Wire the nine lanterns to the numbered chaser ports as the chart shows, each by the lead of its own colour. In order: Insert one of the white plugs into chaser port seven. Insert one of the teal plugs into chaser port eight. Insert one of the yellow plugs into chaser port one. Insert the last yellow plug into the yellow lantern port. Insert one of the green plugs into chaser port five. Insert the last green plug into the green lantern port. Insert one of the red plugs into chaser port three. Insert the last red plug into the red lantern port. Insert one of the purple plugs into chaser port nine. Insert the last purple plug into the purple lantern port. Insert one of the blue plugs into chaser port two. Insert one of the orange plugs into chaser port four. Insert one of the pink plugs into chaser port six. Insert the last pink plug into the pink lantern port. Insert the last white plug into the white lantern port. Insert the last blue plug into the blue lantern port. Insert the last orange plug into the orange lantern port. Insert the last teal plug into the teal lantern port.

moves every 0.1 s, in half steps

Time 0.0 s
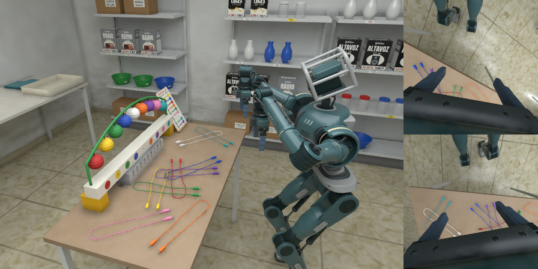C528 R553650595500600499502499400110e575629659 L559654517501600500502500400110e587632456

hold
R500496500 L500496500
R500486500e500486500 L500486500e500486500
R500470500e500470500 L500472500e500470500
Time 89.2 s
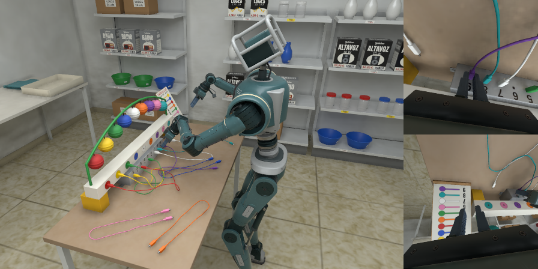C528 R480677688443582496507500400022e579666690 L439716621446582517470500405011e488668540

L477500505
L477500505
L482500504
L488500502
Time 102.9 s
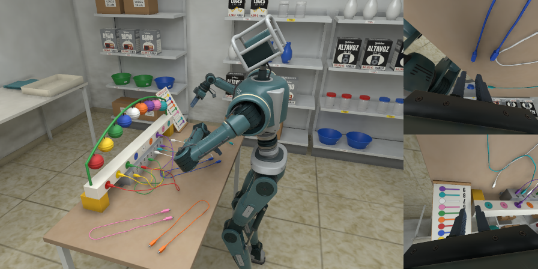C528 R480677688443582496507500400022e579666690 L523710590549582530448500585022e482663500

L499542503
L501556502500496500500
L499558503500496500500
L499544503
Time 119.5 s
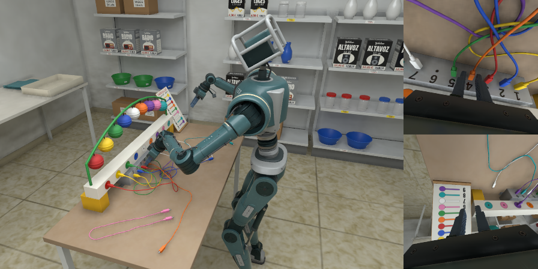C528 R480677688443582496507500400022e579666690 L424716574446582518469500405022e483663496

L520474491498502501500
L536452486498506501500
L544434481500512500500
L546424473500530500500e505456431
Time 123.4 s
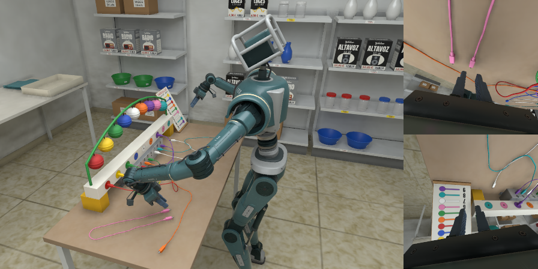C528 R480677688443582496507500400022e579666690 L459718490554582520466500594022e496645461

L500544500
L500526500500500500478
L497510499
L500504500
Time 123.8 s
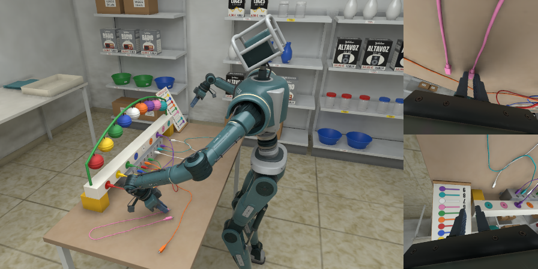C528 R480677688443582496507500400022e579666690 L459724490554582520466500594012e495648464

hold
L500500500
L499488503
L499474509500496500500
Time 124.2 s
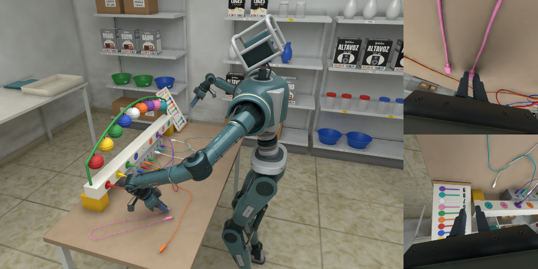C528 R480677688443582496507500400022e579666690 L459724490554582520466500594011e495647464

L498452520500488500500
L497436535500478500500
L495434556500464500500
L492442574500452500500e514472479
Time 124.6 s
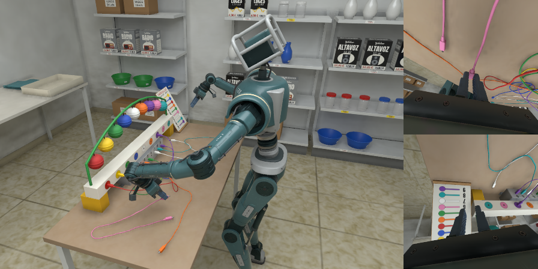C528 R480677688443582496507500400022e579666690 L458710500548582530447500585011e498643459

L492454587502442499500
L492464593502436499500
L491470595502432499500
L490470594502430499500
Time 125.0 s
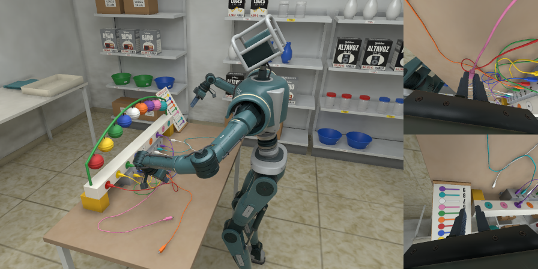C528 R480677688443582496507500400022e579666690 L456703519530582549415500552011e501639455

L490472592502428499500
L489474590500426500500
L488474586500428500500
L489474583500428500500
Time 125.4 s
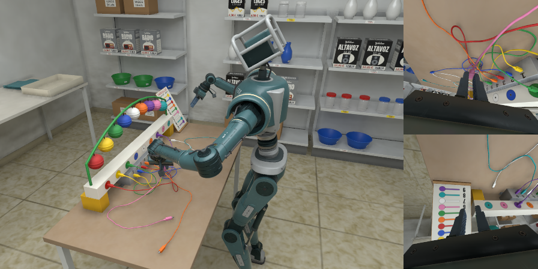C528 R480677688443582496507500400022e579666690 L454697538501582557400500502011e504637453

L490476581500430500500
L491480576502434499500
L492486578502436499500
L490494579500436500500
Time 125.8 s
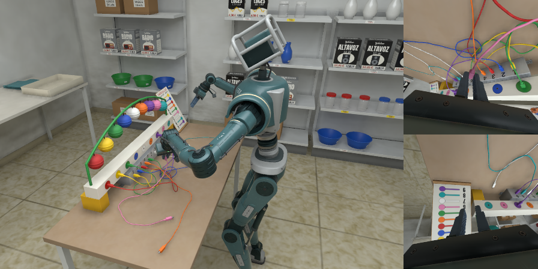C528 R480677688443582496507500400022e579666690 L453694552478582553408500462011e499640458

L488506581500432500500e452572572
L489518583502430499500e451586596
L488532586503430501500e453586616
L488542586501432502500e463582632
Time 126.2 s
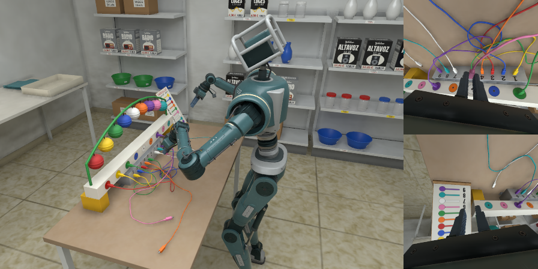C528 R480677688443582496507500400022e579666690 L450697570456582537436500423011e489656477

L485548583500440500500
L478554576500450500500
L468554563500466500500
L457548543500482500500
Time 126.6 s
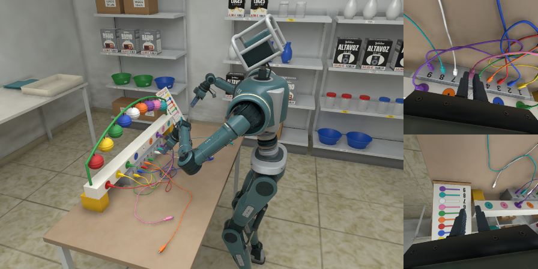C528 R480677688443582496507500400022e579665690 L445709588446582518469500405011e486668502

L454540527
L457532516
L467522509
L480514504
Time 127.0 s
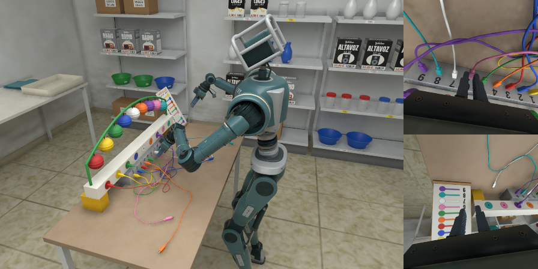C528 R480677688443582496507500400022e579665690 L437715591445582518470500405011e485670509

L490508503
hold
hold
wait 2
L494502500
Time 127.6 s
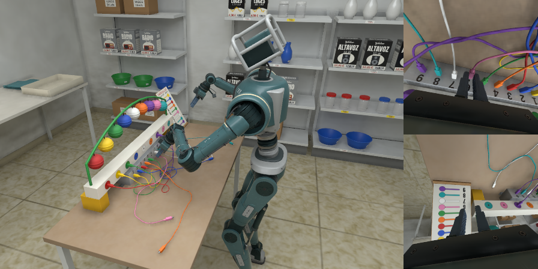C528 R480677688443582496507500400022e579665690 L436715591445582518470500405011e485670509

L486502502
L483502506
L485502505
L485502505
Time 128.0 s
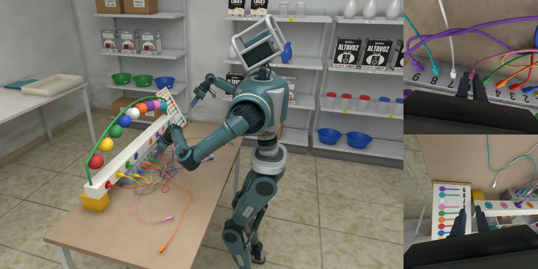C528 R480677688443582496507500400022e579665690 L433716592445582517470500405011e485669511

L483500506
L483500506
L483500506
L477500507e490490509
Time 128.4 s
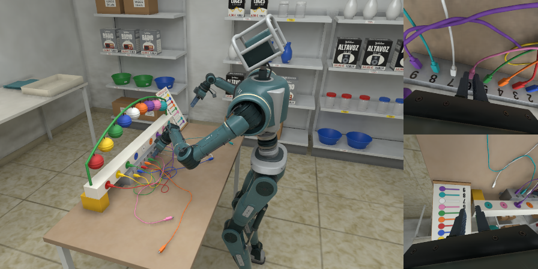C528 R480677688443582496507500400022e579665690 L430716593446582517470500405011e484669513

L475500506
L477502507
hold
L489502504
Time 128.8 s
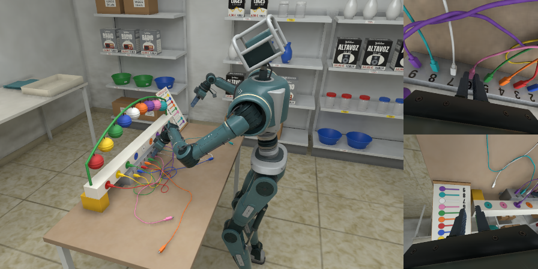C528 R481676688443582496507500400022e579666690 L429716593447583517470500405011e483667514

L496502499
L498502501
hold
hold
hold
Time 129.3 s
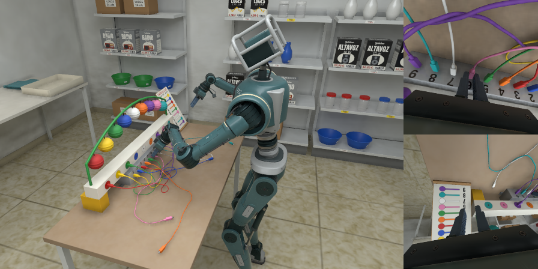C528 R480677688443582496507500400022e579666690 L429716593446582517470500405011e483668513

L498500501501500502514
L498500501501500502511
hold
hold
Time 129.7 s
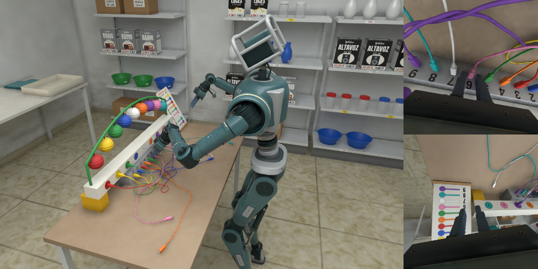C528 R480677688443582496507500400022e579666690 L429716593445582518470500405022e483668513

L506494498
L513482496
L527464487500502500500
L541446476500506500500
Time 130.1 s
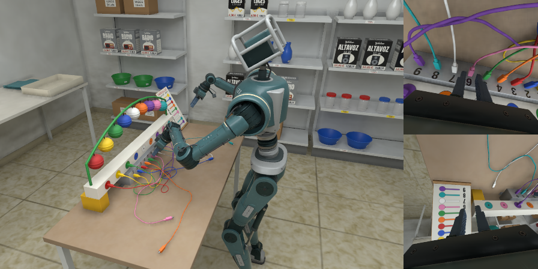C528 R480677688443582496507500400022e579666690 L432712592445582518469500405022e483668510

L548434461500518500500
L545434445500532500500
L537444427497544499500e507454384
L531454412497554499500e518438368
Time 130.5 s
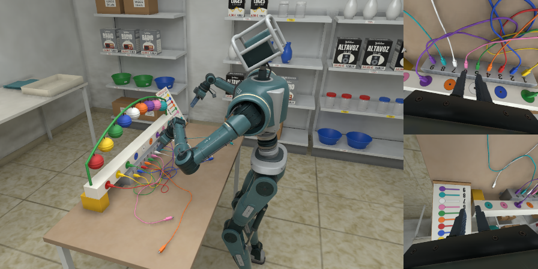C528 R480677688443582496507500400022e579666690 L441700583449582527454500411022e484662492

L526460403500562500500
L522466400500566500500
L522476400499568498500
L522486407499568498500
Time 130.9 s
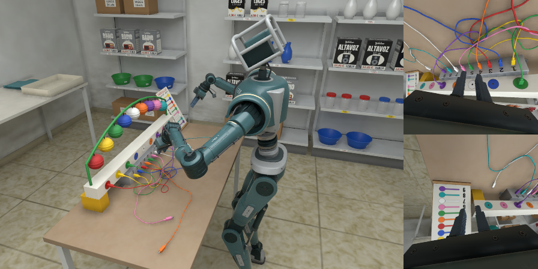C528 R480677688443582496507500400022e579666690 L447692561468582547417500444022e493647466

L519498408500566500500
L517508410500566500500
L517516410500566500500
L519522410502568499500
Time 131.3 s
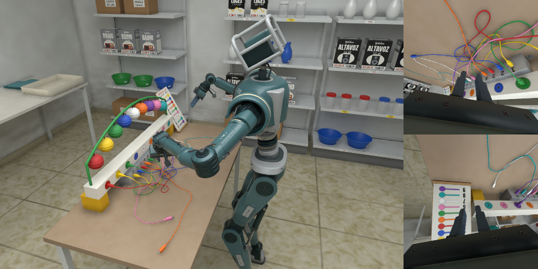C528 R480677688443582496507500400022e579666690 L451693541493582556401500488022e503637454

L522526407502570499500
L522526407502572499500
L522528405500572500500
L523530402500570500500
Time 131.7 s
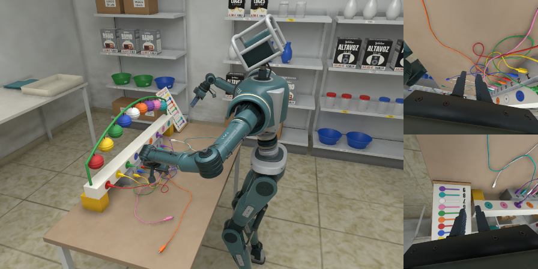C528 R480677688443582496507500400022e579666690 L455699521522582553408500538022e504637453

L522530398499568503500
L523532394499568503500
L523532394498564501500
L521532395497560499500
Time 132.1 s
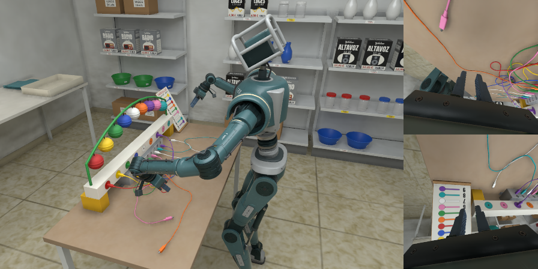C528 R480677688443582496507500400022e579666690 L460705500544582538435499576022e503639454

L517530398498552501500
L516526413498538501500
L513520431498526501500
L507512458498514501500
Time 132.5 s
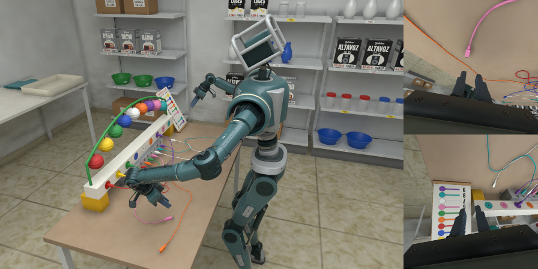C528 R480677688443582496507500400022e579666690 L463709483552582525458500591022e503640454

L503506478
hold
hold
hold
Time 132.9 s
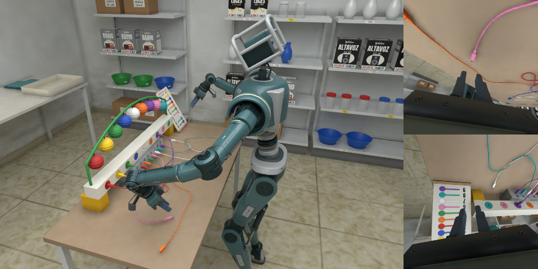C528 R480677688443582496507500400022e579666690 L464710478553582522462500592022e504640454

L497522499e494504506
L497544499e489512512
L498558501500498500500
L498558501
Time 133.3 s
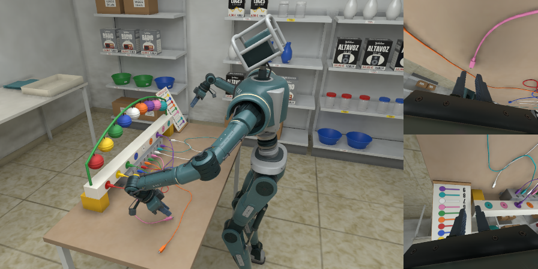C528 R480677688443582496507500400022e579665690 L463718478553582522461500592022e502642456

L500544500
L500526500500500500478
L500512500
hold
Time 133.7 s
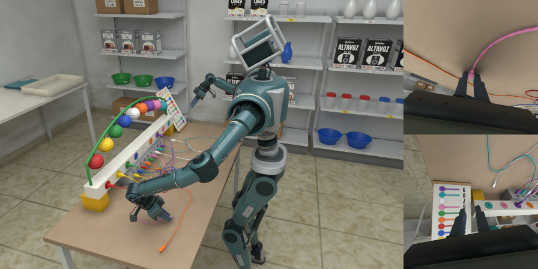C528 R480677688443582496507500400022e579665690 L463724478553582522461500592012e501646458

hold
L500498500
L500488500
L499472503500498500500
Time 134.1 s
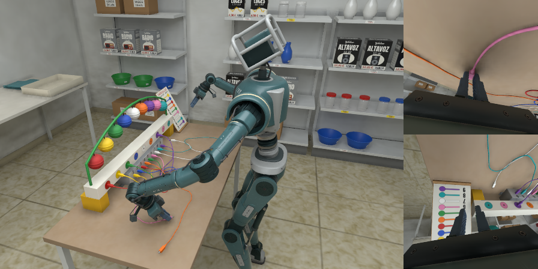C528 R480677688443582496507500400022e579665690 L463724478553582522461500592011e501645458

L499450515500492500500
L499436530500484500500
L498440558500472500500
L494450584502460499500
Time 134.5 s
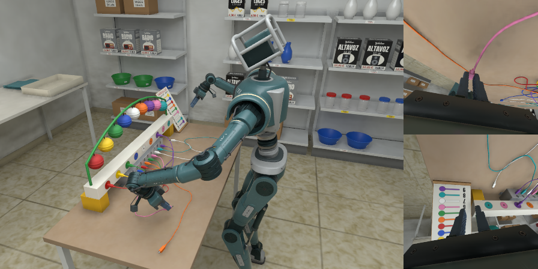C528 R480677688443582496507500400022e579665690 L463712485549582528450500587011e504640454

L493466603502454499500
L491476610502448499500
L490480612502444499500
L490482612500442500500
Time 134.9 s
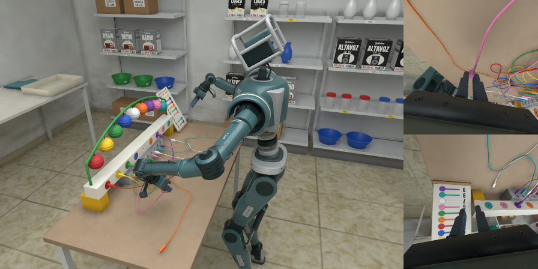C528 R480677688443582496507500400022e579665690 L461706507536582544423500563011e506638452

L492484612500440500500
L491484610502438499500e499492498
L488484605500436500500
L488484605500436500500
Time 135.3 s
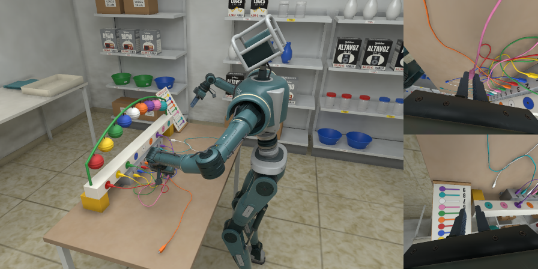C528 R480677688443582496507500400022e579666690 L459703530514582555403500524011e506637452

L490486604500436500500
L490486600501438502500
L490484600501438502500
L490484598502440499500
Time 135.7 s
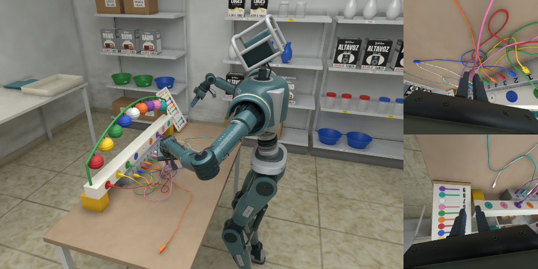C528 R480677688443582496507500400022e579666690 L458700549491582556401500485011e500642457

L489484596502440499500
L490484600500438500500e450572586
L489482602500436500500
L490482604500438500500
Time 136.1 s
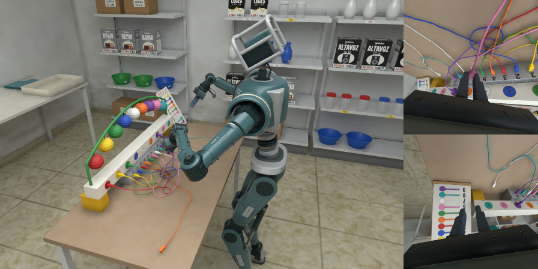C528 R480677688443582496507500400022e579666690 L456696573466582546420500440011e490656475

L488482607501440502500
L491482610501442502500
L493482609502446499500
L495482609502452499500
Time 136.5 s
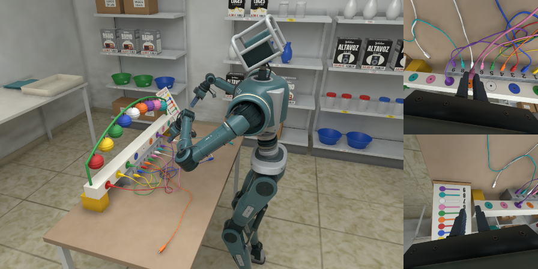C528 R480677688443582496507500400022e579666690 L453693596450582528451500413011e482666508

L495484590500464500500
L498488566500476500500
L499494536500488500500
hold
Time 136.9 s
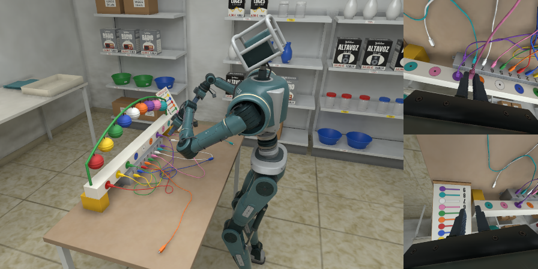C528 R480677688443582496507500400022e579666690 L453690611446582517469500405011e482665529

hold
hold
L500502500500500500500
hold
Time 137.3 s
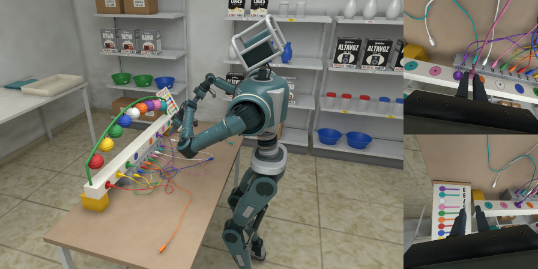C528 R480677688443582496507500400022e579666690 L453690611445582517469500405011e482665529

B500499500
B500495500
R500500500 B500488500
B499481500
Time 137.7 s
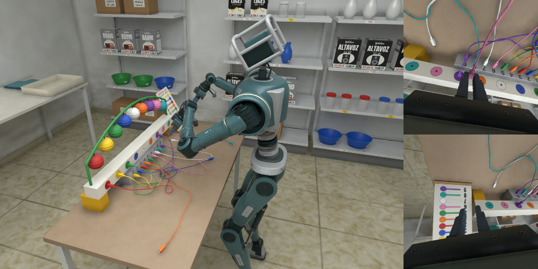C528 R481677690443582496507500400022e579666692 L453690613445582518469500405011e483665531

B499475500
B500470500
B501467500
B500466500
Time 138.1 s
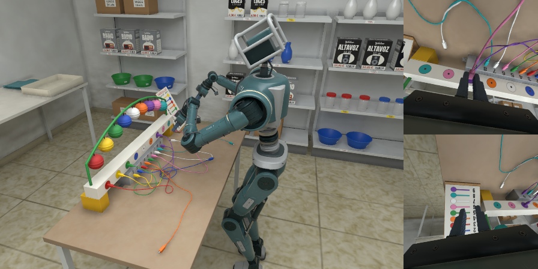C528 R484677701443582496507500400022e583666703 L457690624445582517469500405011e487665543

B500466500
L502498499 B500469500
B500474500
B500480500
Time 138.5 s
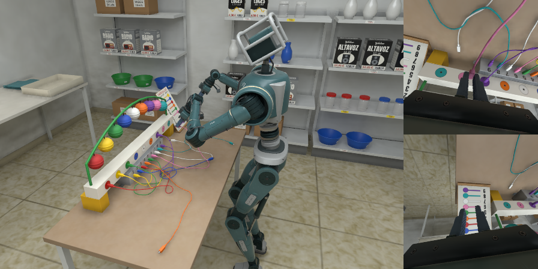C528 R488677713443582496507500400022e587666716 L461690636445582517469500405011e491665555

B500486500
B500493500
hold
hold
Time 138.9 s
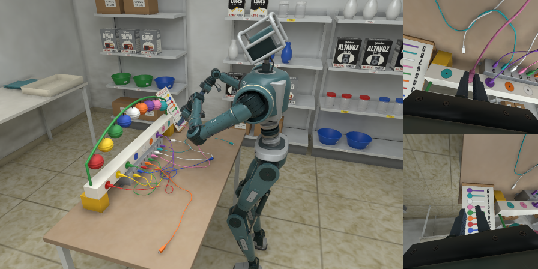C528 R490677718443582496507500400022e588666720 L462690641445582517469500405011e492665559

hold
hold
hold
hold
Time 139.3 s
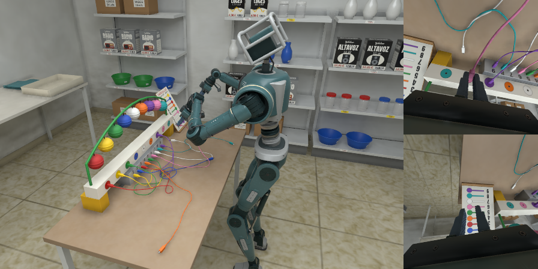C528 R490677717443582496507500400022e588666719 L462690640445582517469500405011e492665559

L478506505
L453514511
L435530515
L435544515
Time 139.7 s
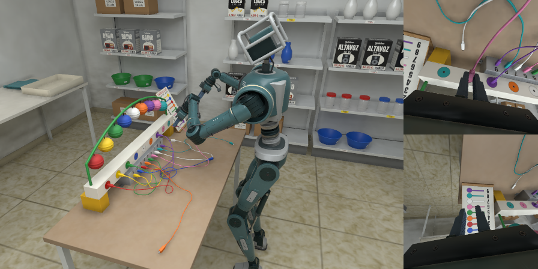C528 R490677718443582496507500400022e588666720 L456692642446582517470500405011e492664560

L452538509
L475522506
L490508503
hold
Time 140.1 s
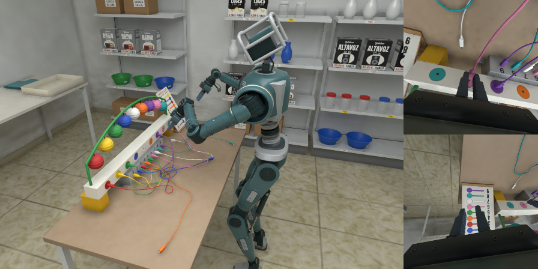C528 R490677718443582496507500400022e588666720 L447699644445582517469500405011e492664562

hold
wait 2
L494502502
L489504504
L485502505
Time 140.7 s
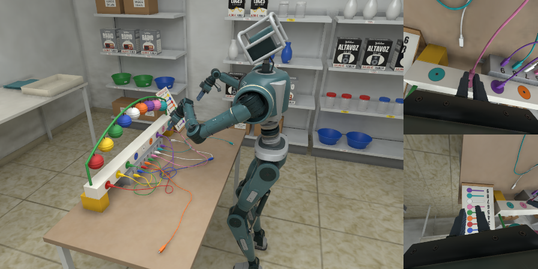C528 R490677718443582496507500400022e588666720 L446700644445582517469500405011e492664562

L484502503
L485500505
L485500505
L485500505
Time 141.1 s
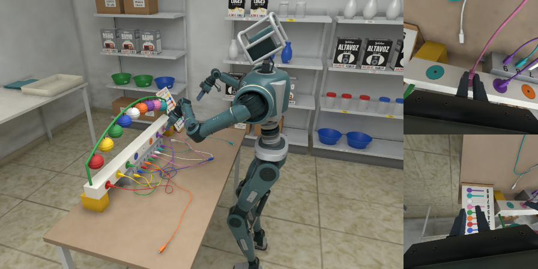C528 R490677718443582496507500400022e588666720 L443700645445582517469500405011e492663564

L483502506
L481500506
L477500507
L479500507
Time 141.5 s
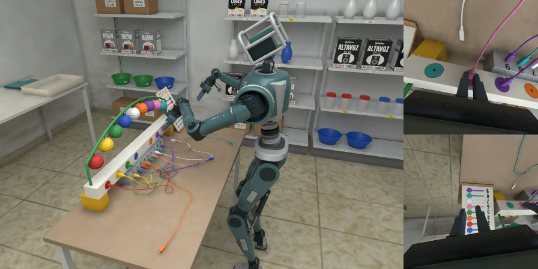C528 R490677717443582496507500400022e588666720 L440700646446583517470500405011e492662566

hold
L492500502
L502500499
L504500499
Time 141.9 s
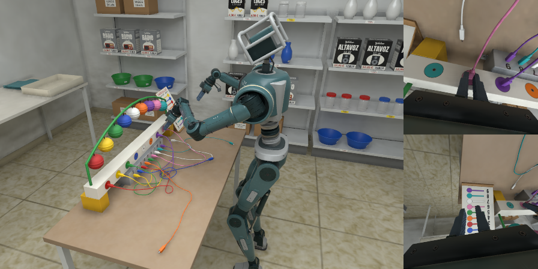C528 R490677718443582496507500400022e588666720 L440700646446582517469500405011e492662565

hold
hold
hold
L502500499500500500515
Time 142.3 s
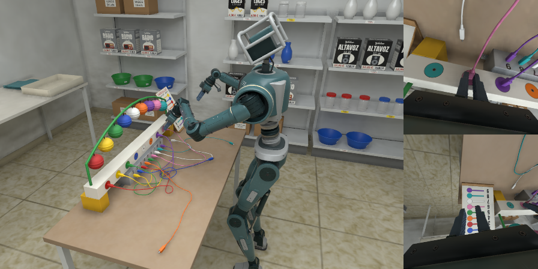C528 R489677718443582496507500400022e588666720 L440700646445582517469500405011e492663565

L502500499500500500511
hold
hold
L502498499
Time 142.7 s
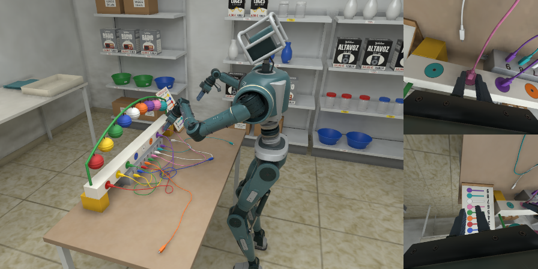C528 R490677718443582496507500400022e588666720 L441700646445582517469500405022e492663565

L510490497e494494494
L519478494
L533458491
L545448496
